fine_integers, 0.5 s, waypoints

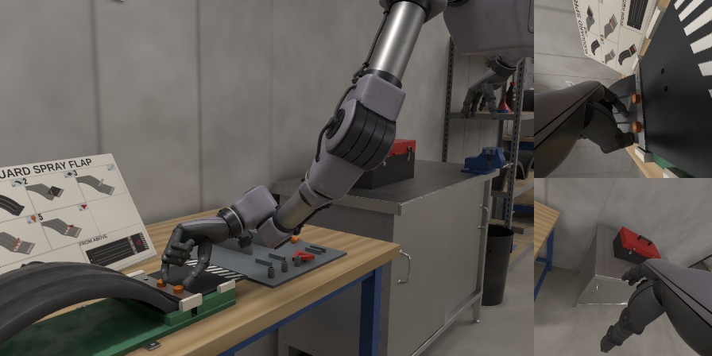R 428 -294 359, 0 0 -100, 100 0 0, 96, tips 15 -12 123, 26 105 124, 5 106 125, -16 106 122, -40 102 103. L 158 659 67, -58 49 -66, -46 -86 -23, 15, tips 15 -25 124, 22 -67 126, 5 -43 74, -11 -40 66, -27 -38 59. Base. Camera -721 788 409, 93 -33 -17, -33 -94 0
42774,-29390,35945,-22210,-22214,-1,9600,1500,-1205,12306,2592,10542,12444,500,10633,12532,-1610,10618,12174,-3972,10202,10319,15790,65949,6747,-24953,4998,10157,1498,1525,-2511,12421,2223,-6685,12570,500,-4333,7369,-1131,-4011,6572,-2707,-3769,5923,0,0,0

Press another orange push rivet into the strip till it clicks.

42775,-29390,35938,-22215,-22218,8,9600,1499,-1201,12307,2592,10539,12445,500,10631,12533,-1610,10615,12175,-3972,10200,10320,16642,67091,5657,-25538,5106,9406,1357,1516,-2587,12418,2194,-6682,12570,500,-4331,7450,-1149,-4009,6584,-2710,-3781,5954,9,0,0
